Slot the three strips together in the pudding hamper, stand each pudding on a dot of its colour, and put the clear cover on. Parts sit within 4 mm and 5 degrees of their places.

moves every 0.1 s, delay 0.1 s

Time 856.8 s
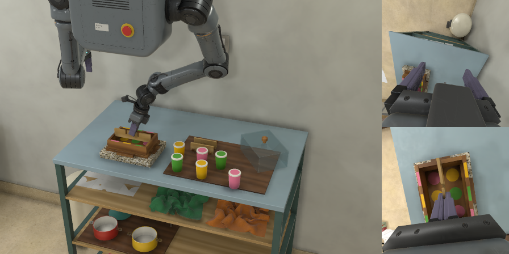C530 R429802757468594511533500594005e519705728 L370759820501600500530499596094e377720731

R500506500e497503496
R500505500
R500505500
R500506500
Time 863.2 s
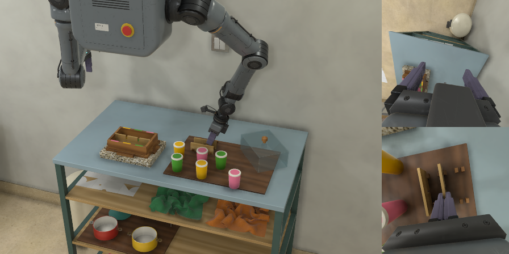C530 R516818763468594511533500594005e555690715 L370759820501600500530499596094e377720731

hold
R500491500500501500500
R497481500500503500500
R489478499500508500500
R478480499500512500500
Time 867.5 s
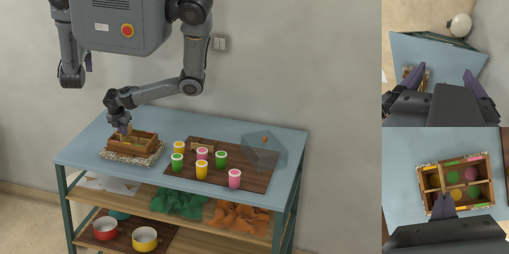C530 R421800754511594532594500466005e496716711 L370759820501600500530499596094e377720731

R500506500
R500506500
R500505500
R499505501
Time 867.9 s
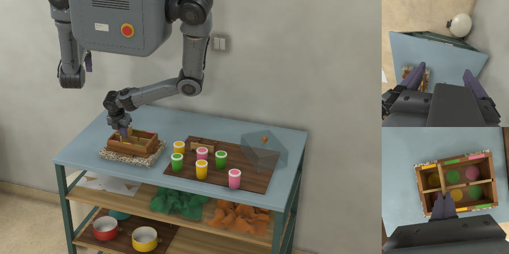C530 R421802754511594532594500466005e494716711 L370759820501600500530499596094e377720731

R499505501
R500504500
hold
R502501499
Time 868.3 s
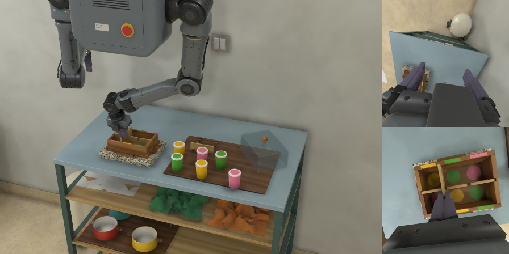C530 R421804754511594532594500466005e493716711 L370759820501600500530499595094e377720731

R502501499
hold
R499501500
R499501501
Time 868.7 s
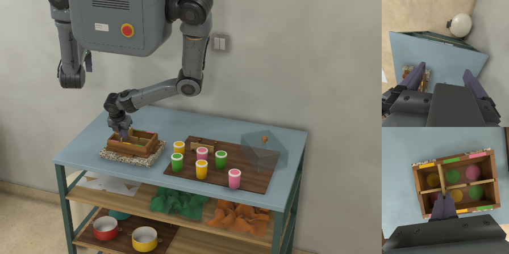C530 R421804754511594532594500466005e494716711 L370759820501600500530499596094e377720731

R499501502
R499502501
R499504499
R500505499
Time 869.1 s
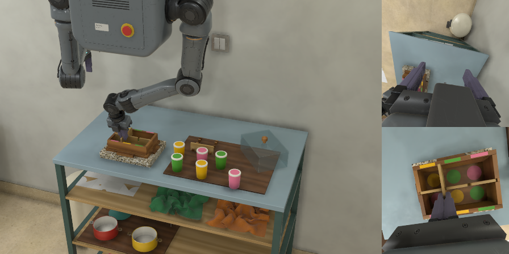C530 R421805754511594532594500466005e493716711 L370759820501600500530499596094e377720731

R501505500
R501506500
R500506499
R499505499
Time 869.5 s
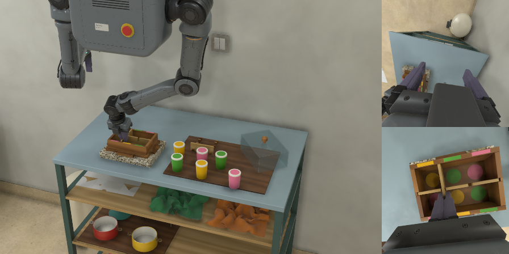C530 R421808754511594532594500466005e492716711 L370759820501600500530499596094e377720731

R500503500
R500500500
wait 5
R500500500500500500519
hold
hold
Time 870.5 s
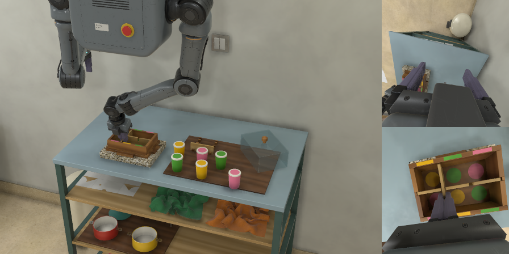C530 R421808754511594532594500466005e491716710 L370759820501600500530499596094e377720731

hold
hold
hold
R500499500
R500490500
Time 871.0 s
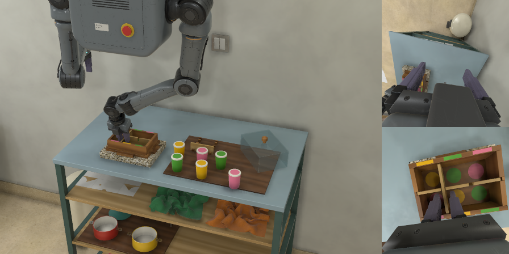C530 R421809754511594532594500466024e491716710 L370759820501600500530499596094e377720731

R501480500
R505479501500497500500
R510483501500493500506
R521488500500488500500
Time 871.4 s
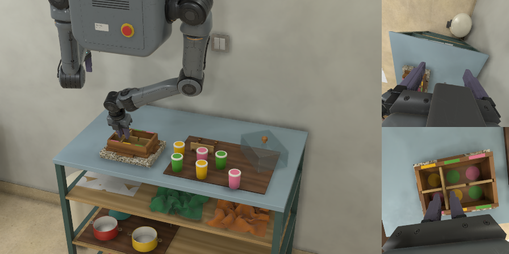C530 R422802754510594532595500468024e496716711 L370759820501600500530499596094e377720731

R530493500500485500500
R536496501500483499500
R536498500500482500500
R536500500500482500500
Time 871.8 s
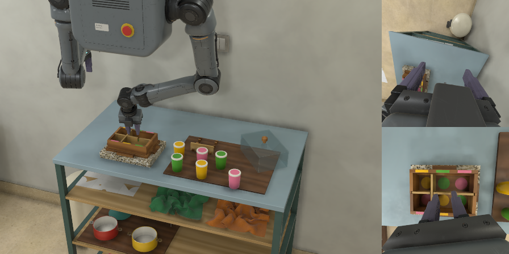C530 R434798754504594533599500489030e513714711 L370759820501600500530499595094e377720731

R537501499500482500500e541488495
R537502499499482500500
R537502499499482500500
R537502500500482500500
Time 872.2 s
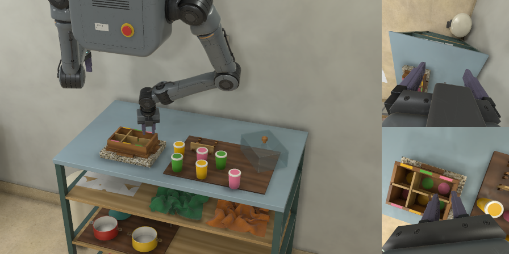C530 R450798754494594533598500517030e532709710 L370759820501600500530499596094e377720731

R537503500500482500500
R537503499500482500500
R537503499500482500500
R536503499499482500500
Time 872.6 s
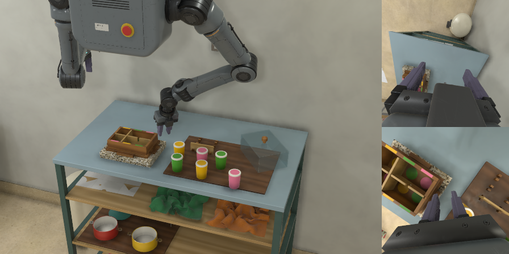C530 R467799754486594530590500544030e547700710 L370759820501600500530499596094e377720731

R536504499499482500500
R537504500500482500500
R537504499500482500500
R537504499500482500500
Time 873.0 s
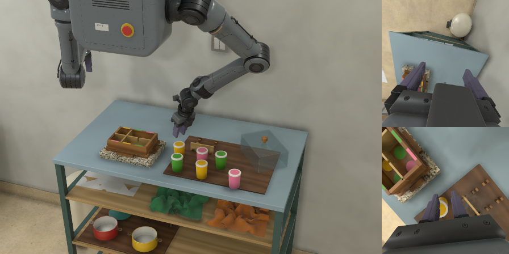C530 R483801753478594525574500567030e557691710 L370759820501600500530499595094e377720731

R537505499500482500500
R537505498500482500500
R536505498500483500500
R531505498499485500500
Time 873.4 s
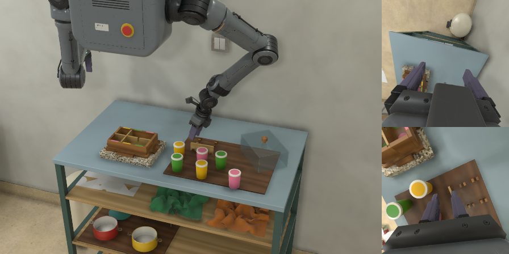C530 R500803753472594518552499585030e564683710 L370759820501600500530499596094e377720731

R526505499499487500500
R517506500500491499500
R508508500500496499500
R502506500
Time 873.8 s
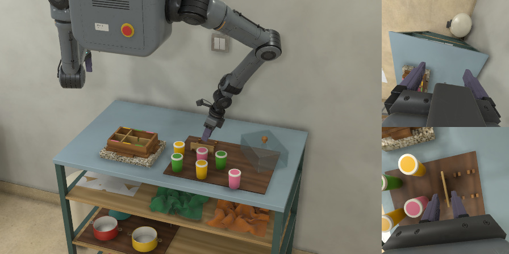C530 R511805752470595511535500594030e565680711 L370759820501600500530499596094e377720731

hold
R501500500500500500500
hold
R500501500
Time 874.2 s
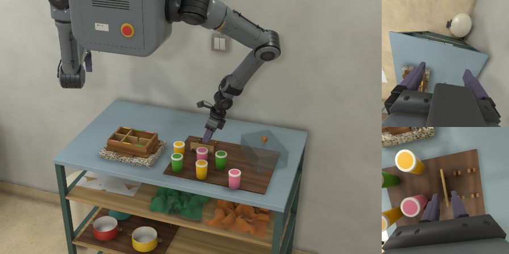C530 R512807752469595511533500594030e565680712 L370759820501600500530499595094e377720731

R500509499
R501519499
R500522499
R500519500
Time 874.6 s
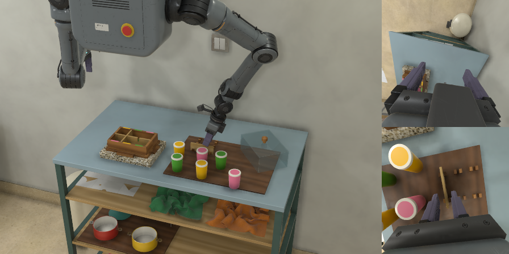C530 R512812752469595511533500594030e563683712 L370759820501600500530499596094e377720731

R500513500
R500508500500500500470
R500504500
R500503500
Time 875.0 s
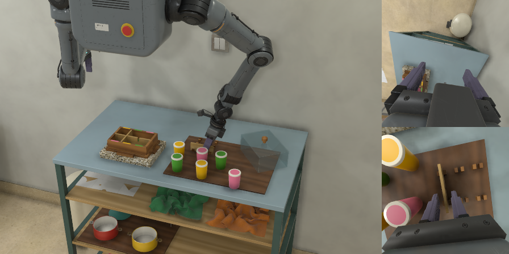C530 R512817752469595511533500594030e559687713 L370759820501600500530499595094e377720731

hold
hold
hold
hold
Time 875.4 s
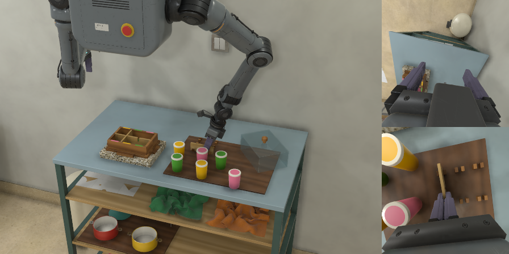C530 R512818752469595511533500594005e558688714 L370759820501600500530499596094e377720731

hold
hold
R500489500500501500500
R498479500500504500500
R492476500500509500500
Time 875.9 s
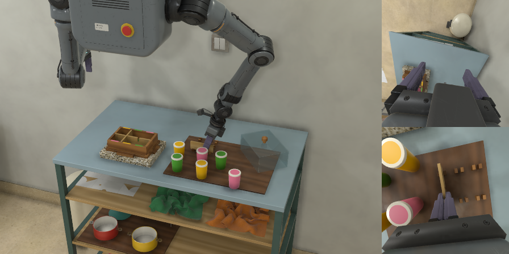C530 R512815752470595511535500594005e560686713 L370759820501600500530499596094e377720731

R482476500500514500500
R475478500500517500500
R472481500500518500500
R470484499500517500500
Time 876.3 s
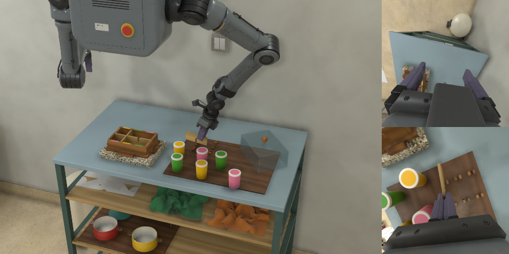C530 R504804752473595518555500584005e564683709 L370759820501600500530499596094e377720731

R469485500500517501500
R468487500500518501500
R468488500501518500500
R467489499500517500500
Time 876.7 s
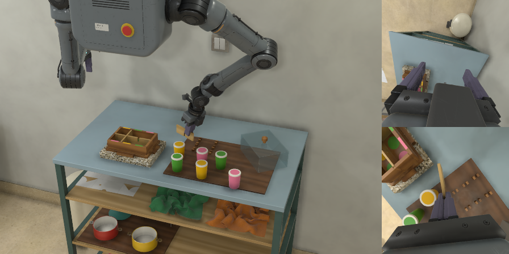C530 R490798752478595524575500566005e562686707 L370759820501600500530499596094e377720731

R467490499500517500500
R468490499500517500500
R467491498500517500500
R467492499500518500500
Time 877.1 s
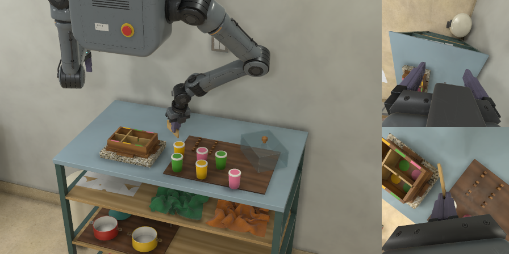C530 R475793751485595529590500543005e556693706 L370759820501600500530499596094e377720731

R467493499500518500500
R467494499500517500500
R467495498500517500500
R466495498500518500500
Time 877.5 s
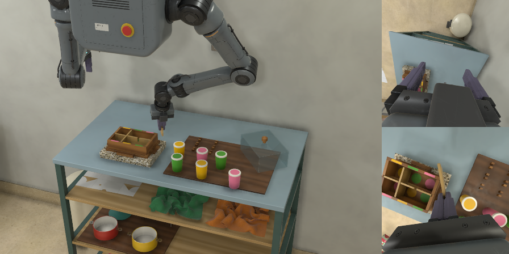C530 R461790751494595532598501517005e545703706 L370759820501600500530499596094e377720731

R466497499500518499500
R467498499501517499500
R467500498501517500500
R469504498500516500500
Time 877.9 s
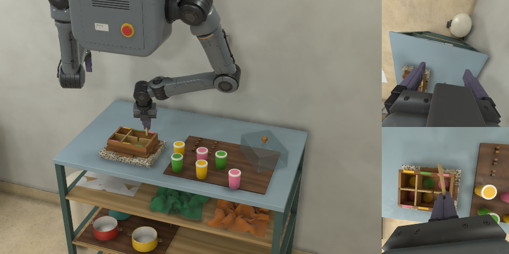C530 R446789750503594533599500490005e529711708 L370759820501600500530499596094e377720731

R473508498500515500500
R482511499500512500500
R490514499500509500500
R496515499500505500500
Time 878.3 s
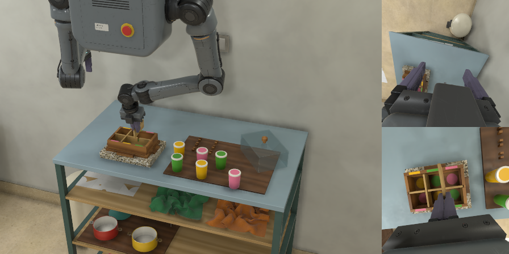C530 R435793749510595531595500469005e515714710 L370759820501600500530499596094e377720731

R498512500
R500506501
R501502500
hold
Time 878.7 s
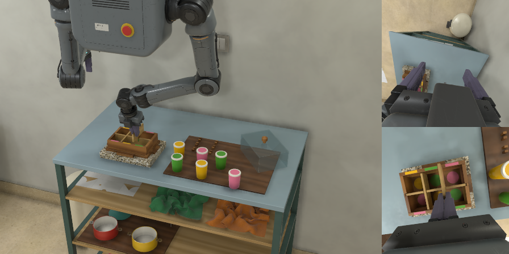C530 R435797749511595531594500467005e511715710 L370759820501600500530499595094e377720731

R500500500
hold
R501502500
R501504500
R501504500
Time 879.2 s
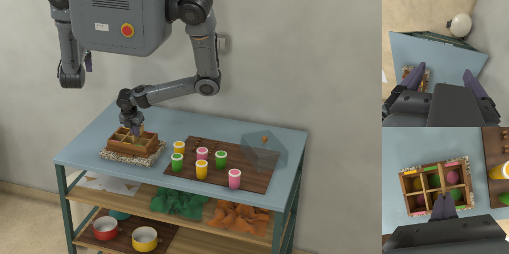C530 R435798749511595531594500467005e511715710 L370759820501600500530499596094e377720731

R500502500
R500501499
R499501498
R500503499
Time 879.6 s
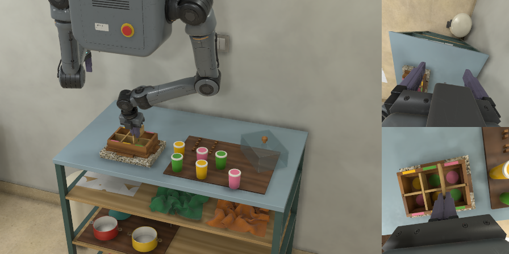C530 R435799749511595531594500467005e511715710 L370759820501600500530499596094e377720731

R500505501
R500506500
R499505500
R500505500
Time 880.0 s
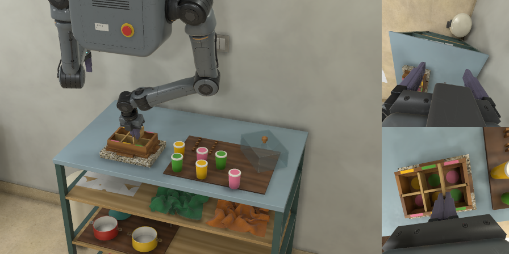C530 R435801749511595531594500467005e510715710 L370759820501600500530499596094e377720731

R500506500
R500506500
R499505500
R500503500
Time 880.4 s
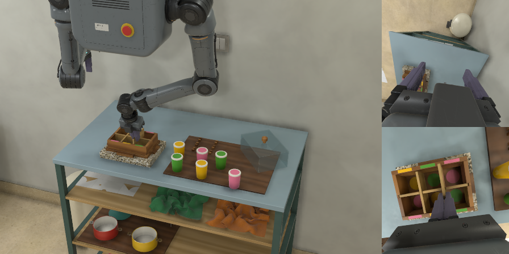C530 R435804749511595531594500467005e509715710 L370759820501600500530499596094e377720731

R500502500
R502501500
R502501499
hold
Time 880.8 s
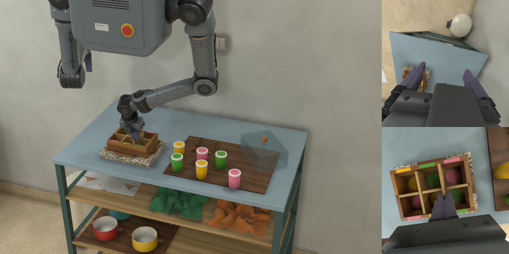C530 R435804749511595531594500467005e509715710 L370759820501600500530499596094e377720731

hold
R500500501
R499501501
R499503500
R500505499
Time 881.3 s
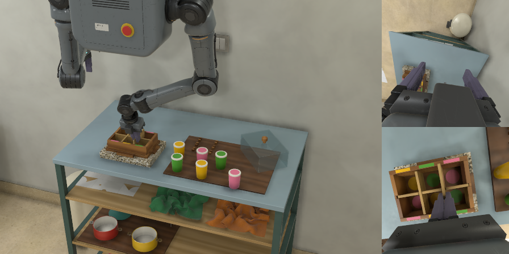C530 R435805749511595531594500467005e508715710 L370759820501600500530499596094e377720731

R500505499
R500505500
R500505500
R500506500
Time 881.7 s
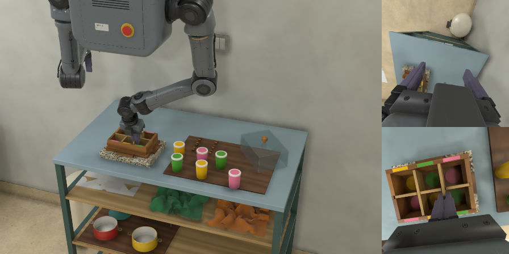C530 R435807749511595531594500467005e508715710 L370759820501600500530499596094e377720731

R499506500
hold
R500500500
hold
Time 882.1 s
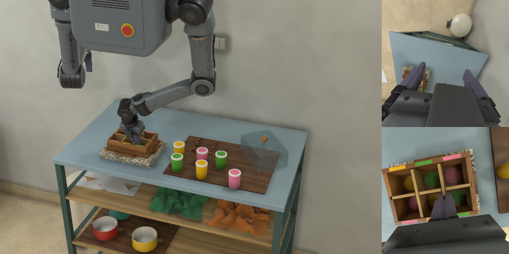C530 R435809749511594531594499467005e506715710 L370759820501600500530499595094e377719731

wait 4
R500500500500500500519
hold
hold
hold
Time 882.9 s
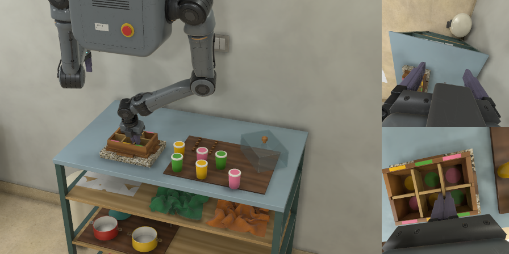C530 R435809749511595531594500467005e507715710 L370759820501600500530499596094e377720731

hold
hold
R500498500
R500489500
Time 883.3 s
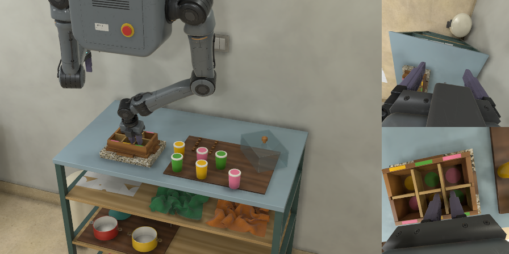C530 R435809749511595531594500467024e507715710 L370759820501600500530499596094e377720731

R502480500500499500540
R509477499500495500540
R518479497500491500540
R532484495500487500540
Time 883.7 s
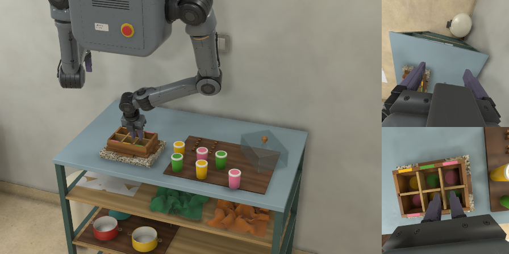C530 R438800749509595531596500472024e512715710 L370759820501600500530499596094e377720731

R542489492500484500540
R548494491500482500534
R548498491500482500500
R548501491500482500500e547471502
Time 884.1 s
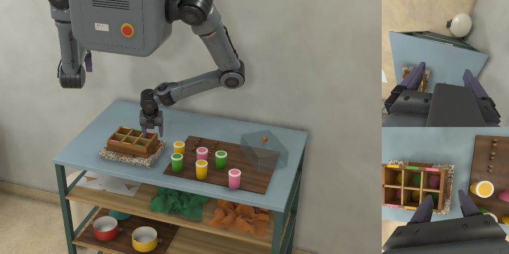C530 R456796745501594533600500496066e534708710 L370759820501600500530499595094e377720731

R547504491500482500500e542470501
R543505492500484500500
R536506493500487500500
R526507495500490500500
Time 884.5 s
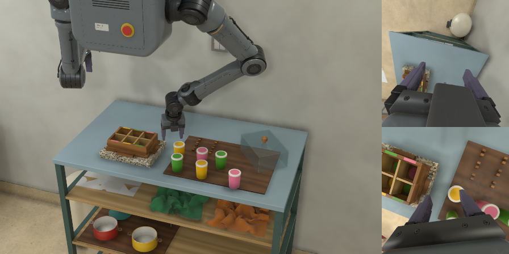C530 R476797742493594532598500522066e552695711 L370759820501600500530499595094e377719731

R516507497500493500500
R508505499
R502502499
hold
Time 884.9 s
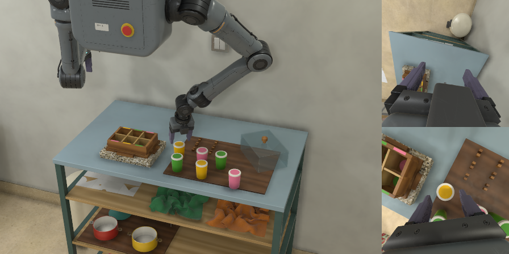C530 R483800740490594532595500530066e557690711 L370759820501600500530499596094e377719731

hold
R499509503
R498518506
R497519507
R498516506
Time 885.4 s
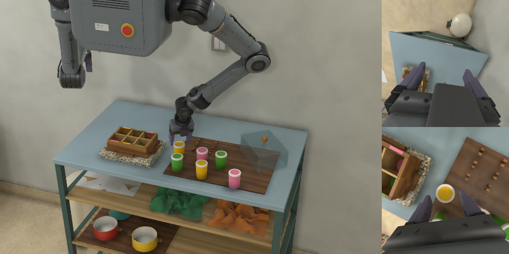C530 R482804742490594532595500530066e555692712 L370759820501600500530499595094e377719731

R499511504
R499507502500500500480
hold
R500502501
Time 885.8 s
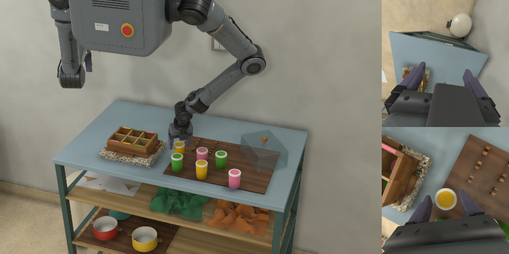C530 R481809743490594532595500530066e551695713 L370759820501600500530499595094e377719731

hold
hold
hold
hold
hold
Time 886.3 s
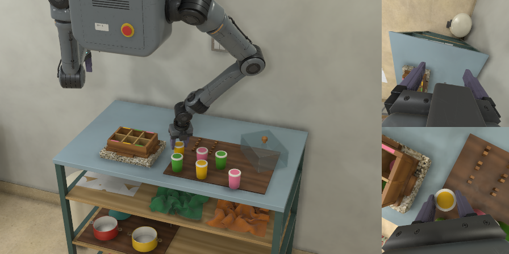C530 R481810744490594532595500530048e551695713 L370759820501600500530499596094e377719731

R499488500500499500500
R496476502500498500500
R487467506500496500500
R475462510500494500500
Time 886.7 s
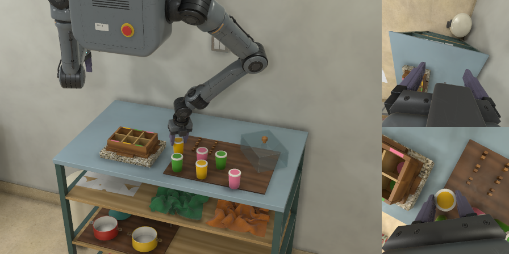C530 R480803744489594531595500532048e553693713 L370759820501600500530499595094e377719731

R466465514500493500500
R460470517500492500500
R456474518500492500500
R455477518500493500500
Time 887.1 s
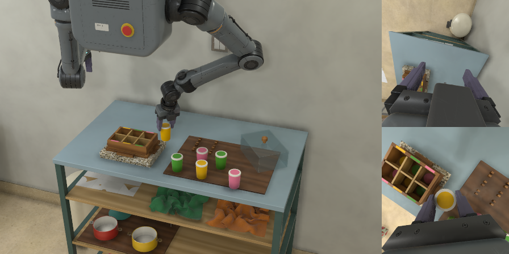C530 R464788751486594530590500543048e551692719 L370759820501600500530499596094e377719731

R454481518500493500500
R453484519500493500500
R452488519500493500500
R451491519500493500500
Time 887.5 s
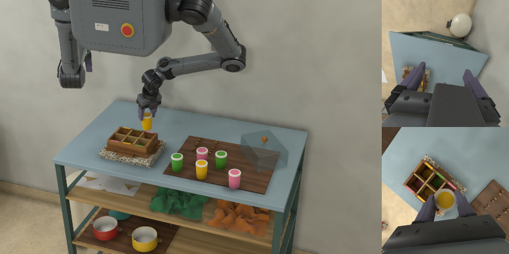C530 R443780759483594529585500553048e536698727 L370759820501600500530499596094e377719731

R451497519500493500500
R454504519500493500500
R464514515500494500500
R476521510500495501500
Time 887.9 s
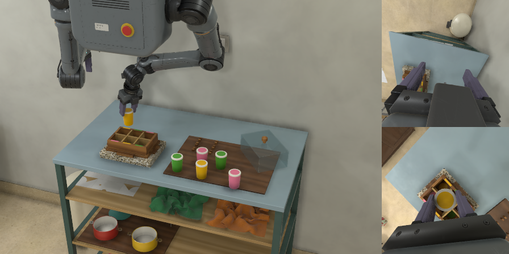C530 R422780767480594526579500561048e516701735 L370759820501600500530499596094e377719731

R489522504500497501500
R498518501500498500500
R500510500
hold
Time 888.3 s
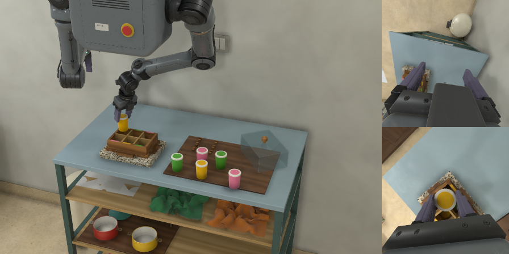C530 R418789769479594525576500565048e507701738 L370759820501600500530500595094e377719731

R501500500
hold
hold
hold
R501505500
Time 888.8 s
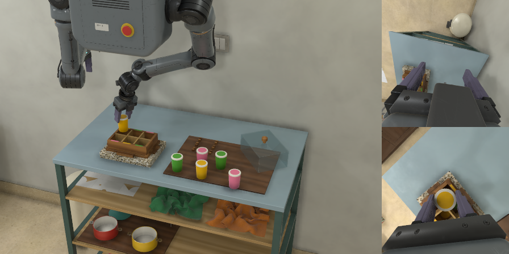C530 R418789769478594525576500565048e507701738 L370759820501600500530499596094e377719731

R501511500
R500516499
R500518499
R500517500
